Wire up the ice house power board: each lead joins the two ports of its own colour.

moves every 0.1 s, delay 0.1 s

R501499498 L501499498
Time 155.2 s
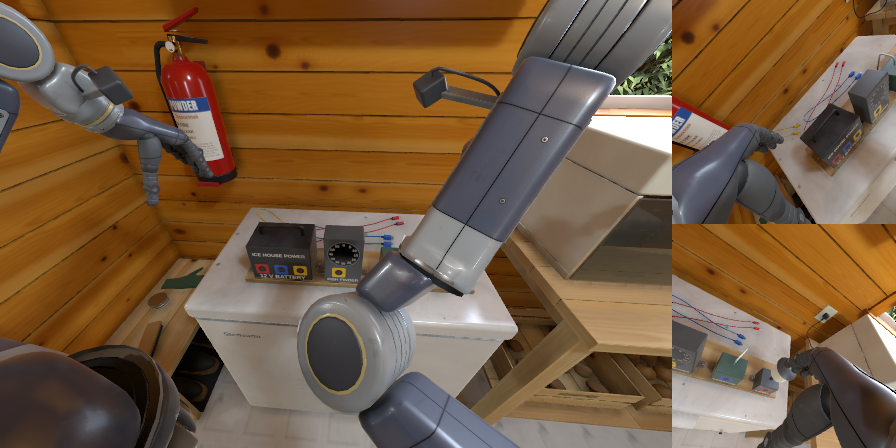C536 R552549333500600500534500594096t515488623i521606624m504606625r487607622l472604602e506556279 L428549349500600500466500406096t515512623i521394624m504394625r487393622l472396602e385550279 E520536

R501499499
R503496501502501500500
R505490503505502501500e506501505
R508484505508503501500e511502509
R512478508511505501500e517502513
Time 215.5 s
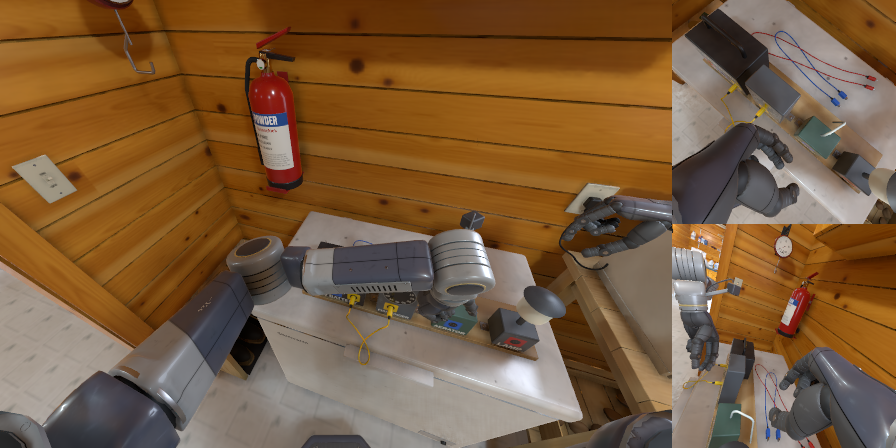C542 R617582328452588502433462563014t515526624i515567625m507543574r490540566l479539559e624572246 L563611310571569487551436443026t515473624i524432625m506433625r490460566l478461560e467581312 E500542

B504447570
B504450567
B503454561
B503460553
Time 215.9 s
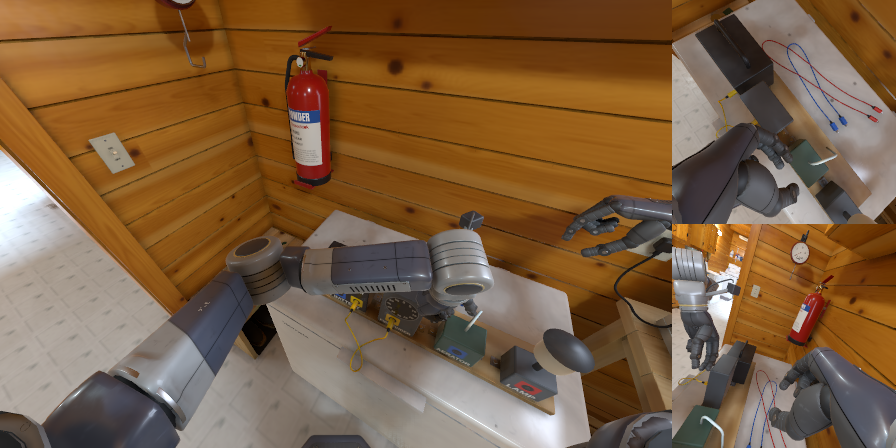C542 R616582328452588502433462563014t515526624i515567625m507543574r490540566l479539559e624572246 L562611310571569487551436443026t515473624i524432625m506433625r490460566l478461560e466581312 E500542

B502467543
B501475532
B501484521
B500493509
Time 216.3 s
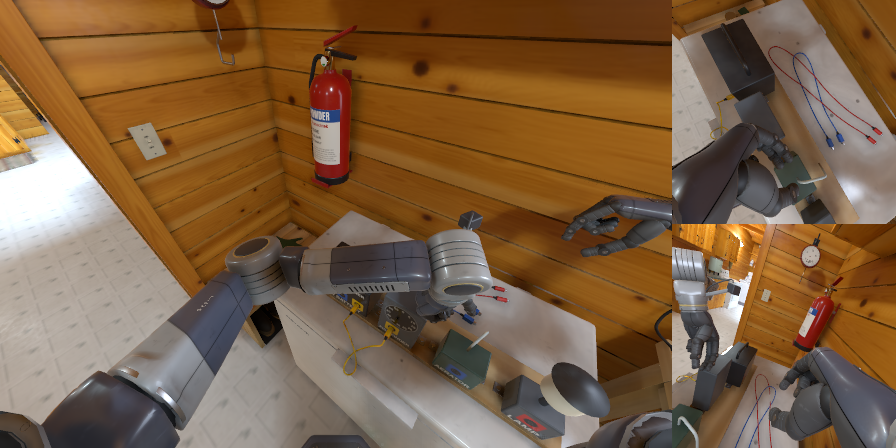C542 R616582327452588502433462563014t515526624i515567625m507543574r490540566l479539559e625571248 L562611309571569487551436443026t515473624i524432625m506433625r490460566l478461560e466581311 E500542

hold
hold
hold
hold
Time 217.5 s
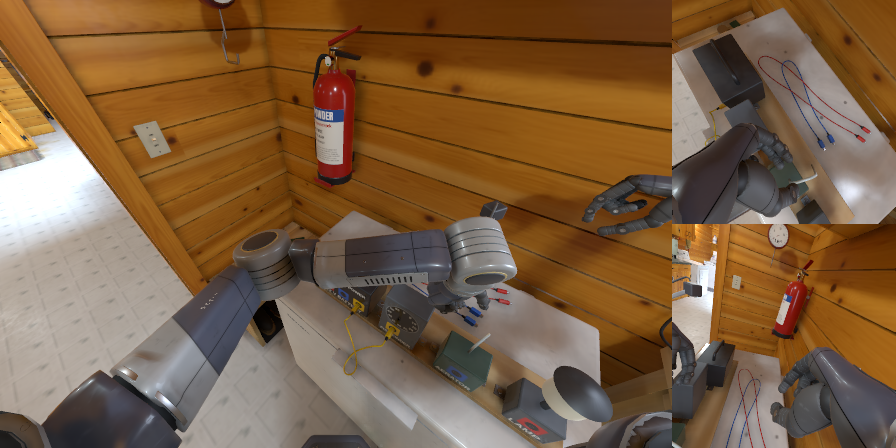C542 R622572332455589504451471582007t515531623i516563624m507543574r490540566l479539559e627564248 L568606311569571485547440435026t515473624i524432625m506433625r490460566l478461560e472576311 E500542

R509513508493517499500 L509489503504505501500
R509519507494517499500 L509490502503505501500
R509523507494516498500e500503491 L509490502503505501500
R509528507493516498500e500503493 L510489502504506501500
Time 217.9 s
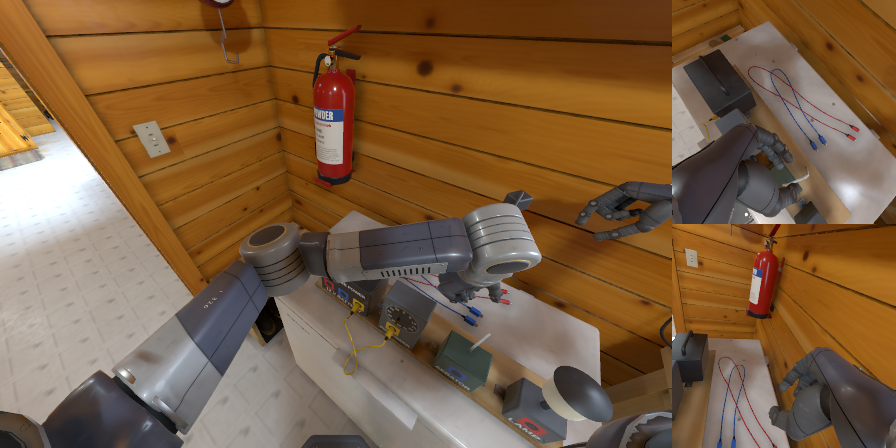C542 R627580336457590506474481595011t515528624i515565626m507543574r490540566l479539560e627564244 L572601313566573483543445429026t515473624i524432625m506433625r490460566l478461560e476572310 E500542

R509533507493516499500e499507493 L510489503504505501500
R509539508494516499500e499512495 L509490503504505501500
R509544508494516498500e499512496 L509490503504505501500
R508547506494515498500e499513498 L508491502503505501500
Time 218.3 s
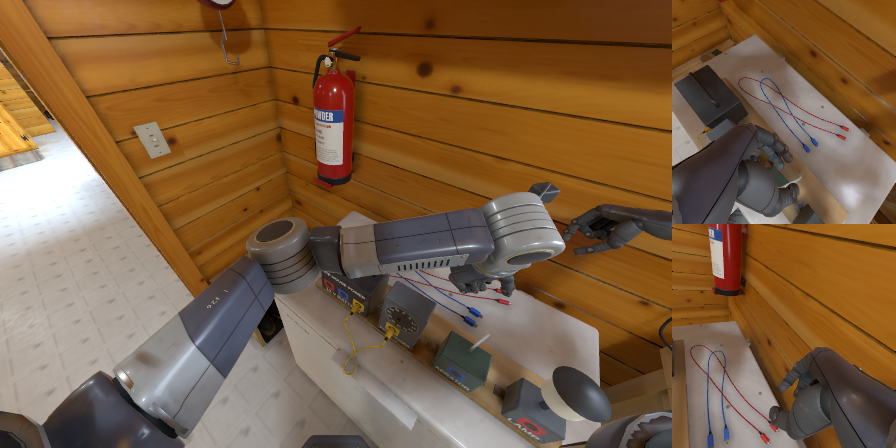C542 R632596340460592506497492600011t515528624i515565626m507543574r490540566l479539560e627567241 L577597315563575482538450422026t515473624i524432625m506433625r490460566l478461560e480568309 E500542

R507547506495514498500e498515499 L507491501503504501500
R506548505496512499500e498517503 L506492501503503501500
R505549504496510499500e497518504 L506493501502503500500
R505549504496509499500e497518508 L505493501502503500500
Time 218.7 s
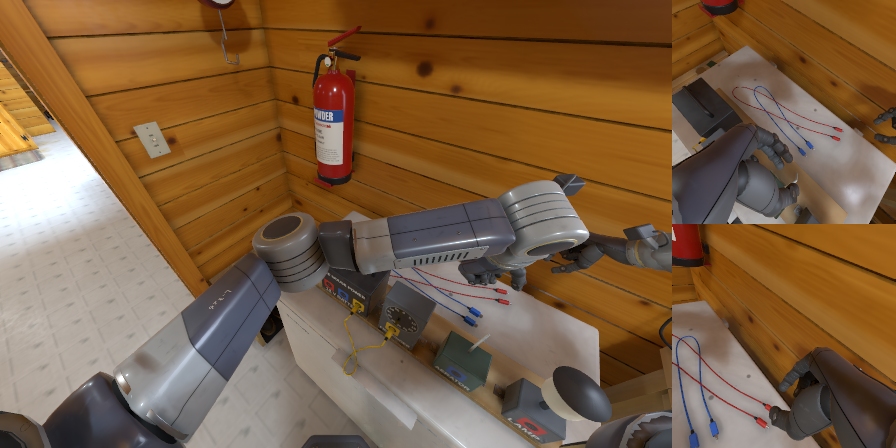C542 R635618343463593506517500599011t515528624i515565626m507543574r490540566l479539560e626574240 L581594316561577481534454418026t515473624i524432625m506433625r490460566l478461560e483565307 E500542

R504549504497508499500e496519508 L504494501502503501500
R503549503498506499500e495520509 L503495500
R503548502498505499500 L502496499501501500500
R502543501498504499500 L501496499501501500500
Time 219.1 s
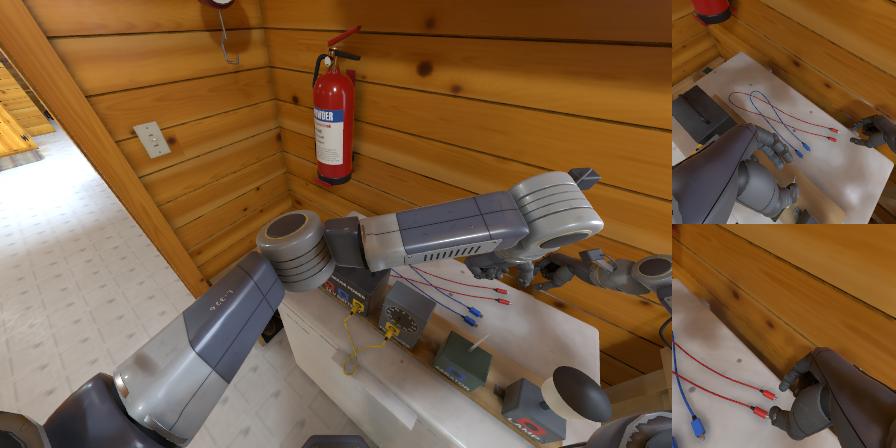C542 R638640345464593506527505596011t515528624i515565626m507543574r490540566l479539560e624582243 L583592316559578481531456416026t515473624i524432625m506433625r490460566l478461560e486563306 E500542

R501537500499503499500 L501497500501501500500
R501528500499503499500
R500520500e496507506 L500498499
R499510499
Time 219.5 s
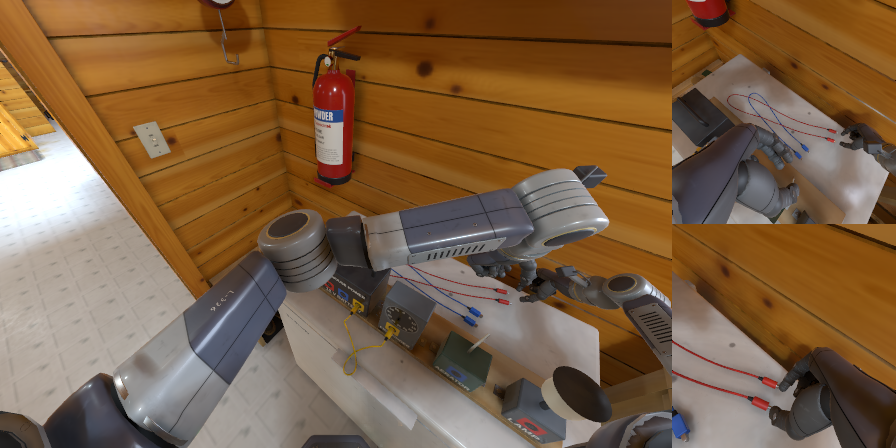C542 R639656345465594505532506594011t515528624i515565626m507543574r490540566l479539560e621590246 L584591317559578481530457415026t515473624i524432625m506433625r490460566l478461560e486562305 E500542

hold
hold
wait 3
R498498500
hold
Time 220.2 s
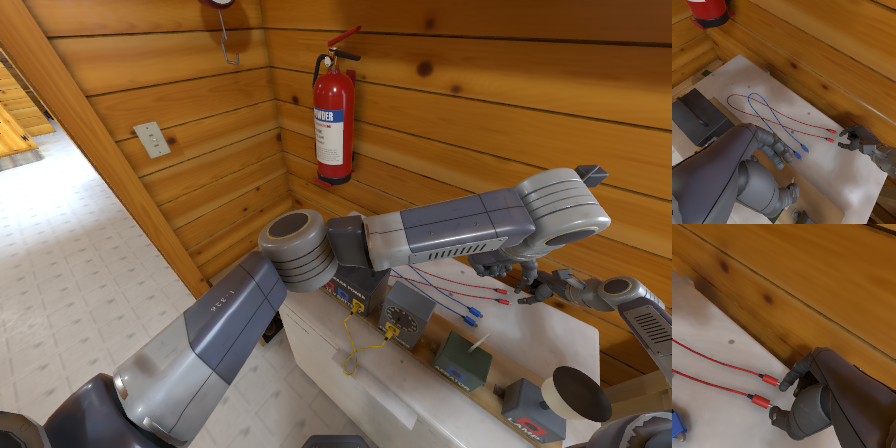C542 R639658345466594505532506594011t515528624i515565626m507543574r490540566l479539560e621591247 L584591317559578481530457415026t515473624i524432625m506433625r490460566l478461560e487562305 E500542

hold
R499498499
hold
R498500499
R492507501
R487514503
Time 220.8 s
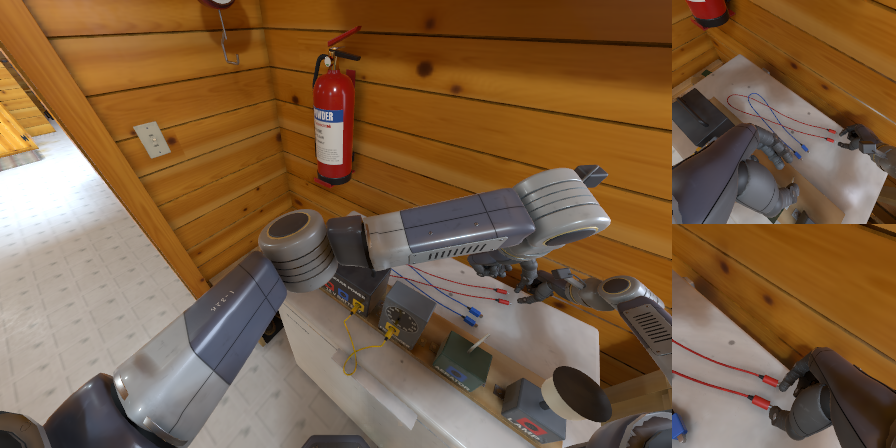C542 R639658346466594505532506594011t515528624i515565626m507543574r490540566l479539560e621591247 L584591317559578481530457415026t515473624i524432625m506433625r490460566l478461560e487562305 E500542

R489516502
R494514500
R497511499
R499509499
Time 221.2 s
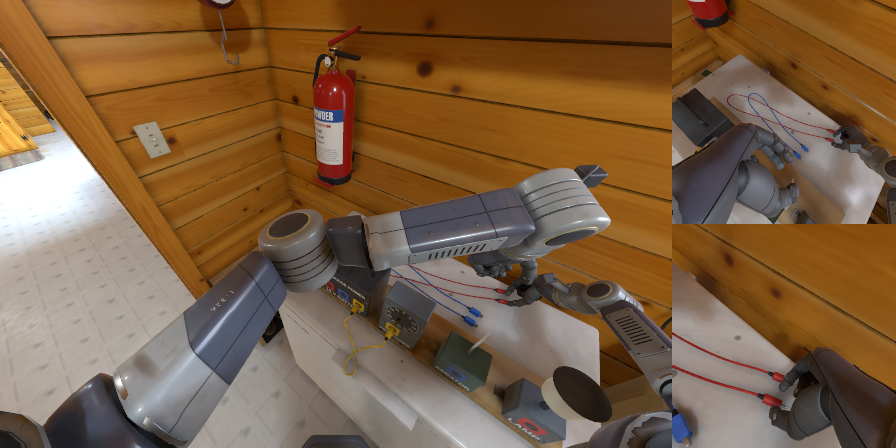C542 R635664347465594505532507594011t515528624i515565626m507543574r490540566l479539560e619595248 L584591317559578481530456415026t515473624i524432625m506433625r490460566l478461560e487562305 E500542

R500507499
R499505499
hold
hold
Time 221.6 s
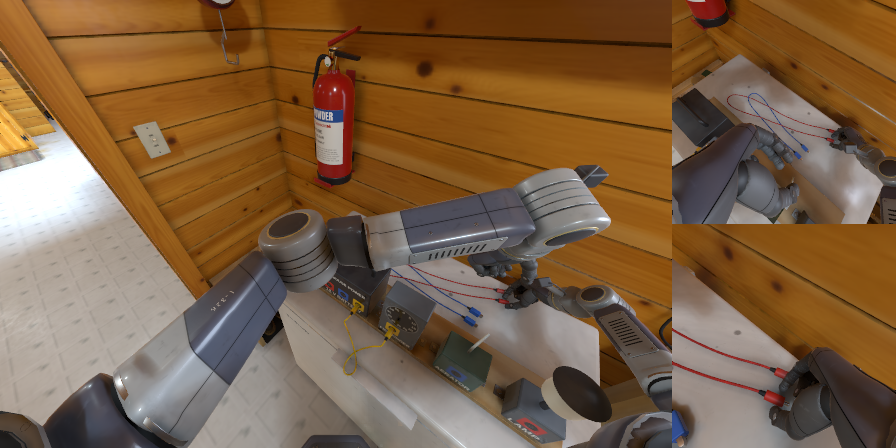C542 R635668347465594506532506594011t515528624i515565626m507543574r490540566l479539560e618597249 L584591317559578481530457415026t515473624i524432625m506433625r490460566l478461560e487562305 E500542

Rt500503501i501495500
Rt500504501
Rt500505500i501494500
Rt500506500i500494500
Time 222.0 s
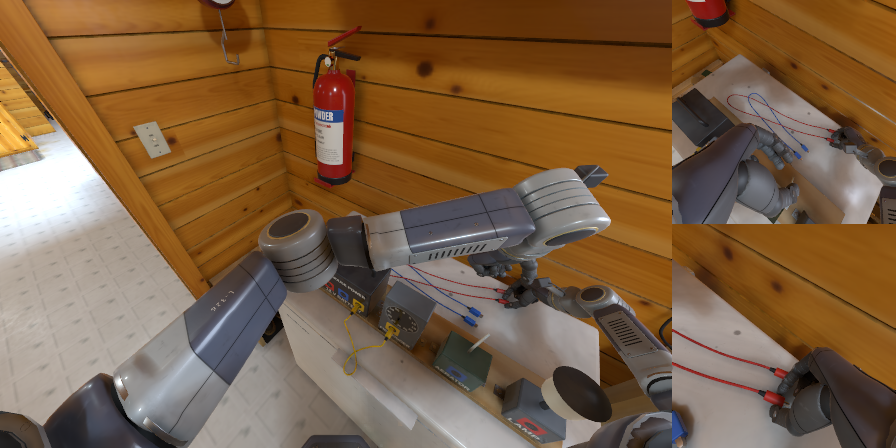C542 R635668347466594506532506594006t515531625i516561626m507543574r490540566l479539560e618597249 L584591317559578481530457415026t515473624i524432625m506433625r490460566l478461560e487562305 E500542

Rt500506500i500494500
Rt500501499i500496499
Rt500507497i501491496m500500499r500500499l500500499
Rt501514495i502485494m500500497r500500497l501500497
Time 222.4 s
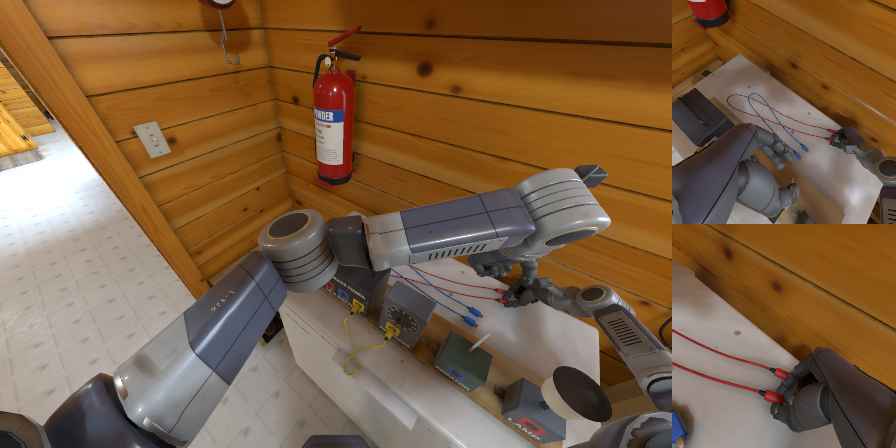C542 R635668347466594506532506594003t515533625i516558626m507543574r490540566l479539560e618597249 L584591317559578481530457415026t515473624i524432625m506433625r490460566l478461560e487562305 E500542

Rt502520493i503482493
R498495499t502518494i503485494m500500497r500500497l501500497 L497499500500501499500
R498491499t502519493i503483493m500500497r500500497l501500497 L495499501499501499500
R499489499t501513496i502488496m500500497r500500497 L494499502498501498500
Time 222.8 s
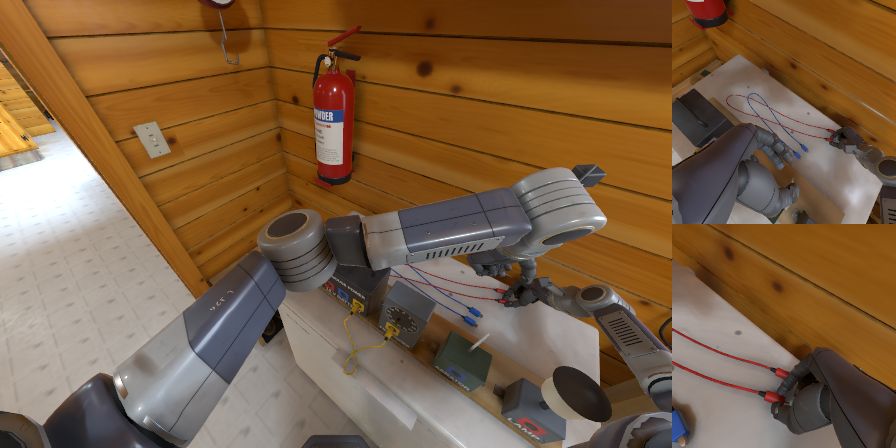C542 R634667347465594505532506595001t515534624i516557625m507543571r490540563l479539556e618597249 L583591317559578480529456415026t515473624i524432625m506433625r490460566l478461560e486562305 E500542

R499488498t501508498i501493498m500500497r500500497l500500498e504492498 L493499502498500498500
R496486498501499499500m500500497r500500497l500500498 L493500502498500498500
R493484499501498498500m500500497l500500498 L494500502497501498500
R487480498501496498500m500500497r500501498l500501498 L492500503497501498500
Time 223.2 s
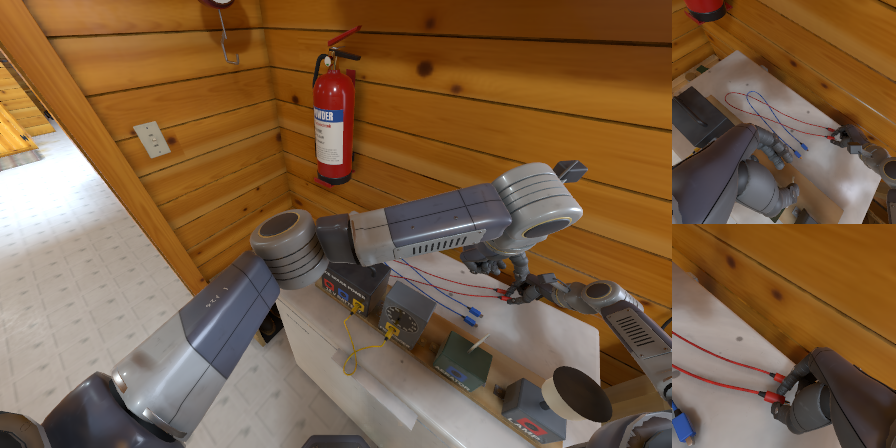C542 R634662347466594506531505595002t515534624i516557626m507544567r491540559l479539553e620594247 L581591318561576477527452416026t515473624i524432625m506433625r490460566l478461560e483563307 E500542

R483473497501494498500 L489500505496501497500
R477465496501491496500m500501498l500501499e507482490 L485499508495501495500e481506508
R471460495502488495500t501509497i501491497r499501499l500501499e508478490 L482499509493502494500
R467458494502486495500t502509497 L481500510492502494500
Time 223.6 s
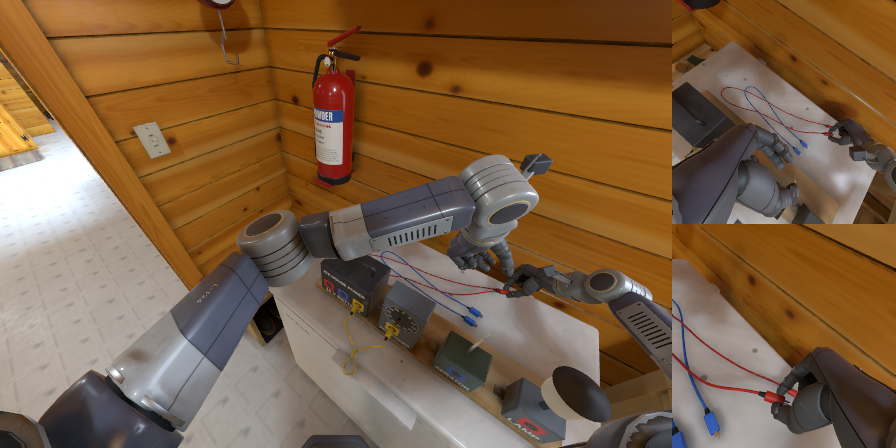C542 R626650346471596504521502598002t515534624i516557626m507544564r491540558l479540552e622588243 L576591321565570471523445420026t515473624i524432625m506433625r490460566l478461560e477566310 E500542

R466459494502486494500t502511497i502489496r500501499l500501499 L481500511493502494500
R466459494503485494500t502513496i502487495m500500499r500502499 L482500511493502494500
R465460494503484494500t502515495i503485494e505479498 L482500510492502494500
R464461494502484494500t502517494i503484494 L481501510492502494500
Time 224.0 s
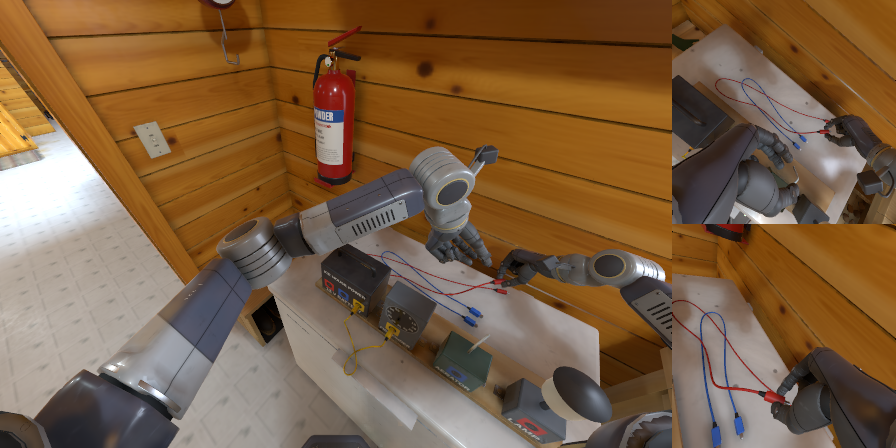C542 R612632343480598502498497600002t515534624i516557625m507545563r490542556l478542551e625580238 L569591326570560461515434426026t515473624i524432625m506433625r490460566l478461560e467572313 E500542

R463461494502484494500t502519493i503483493 L481501511492502493500
R463461494503484494500 L481500511492502493500
R463461494503484494500t502515495i502485494e502480508 L482500510491502493500
R463462493502484493500t502517494i502483493e502477510 L483500510491502493500
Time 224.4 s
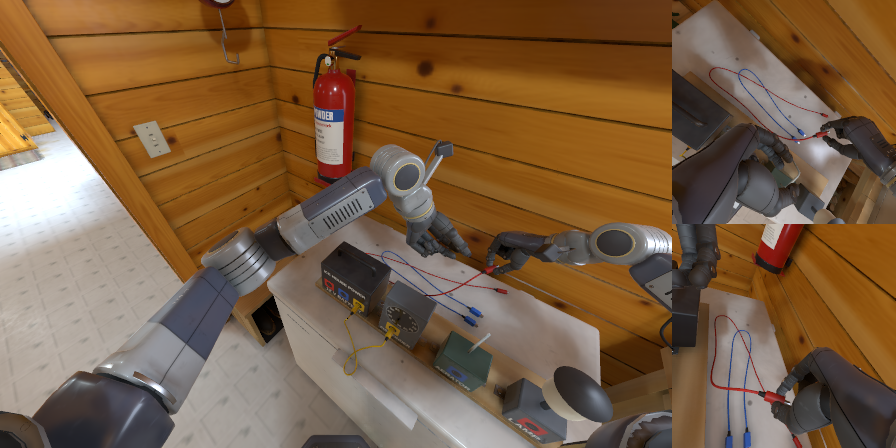C542 R596615341489599502474495596001t515535624i516557625m507545563r490543556l478542551e627570238 L562590331574547452506424435026t515473624i524432625m506433625r490460566l478461560e459579314 E500542

R462462493502484493500t502515495i502485494e502477513 L483500510491502493500
R462462494503484494500t502513496i502487495e500478514 L483500510491503493500
R463463494503484494500t502512496i502489496 L483500510491503493500
R465464493502485494500t502514495i502487495 L485500508491502492500
